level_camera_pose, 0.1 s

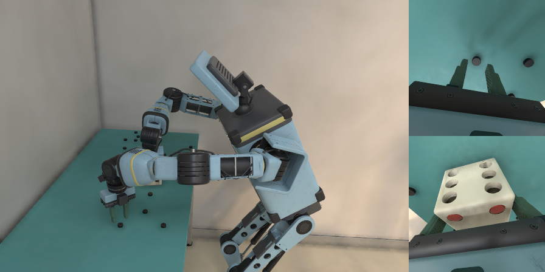R -213 718 1305, -8 93 37, -98 -1 -18, 110. L -273 746 976, 1 100 0, 78 -1 62, 36. Base. Camera 786, 2 39 92, 100 -5 0
R447679576492593537402499482110 L432686494501600500578499562036 B500500500

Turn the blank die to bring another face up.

R447682577492593537402499482110
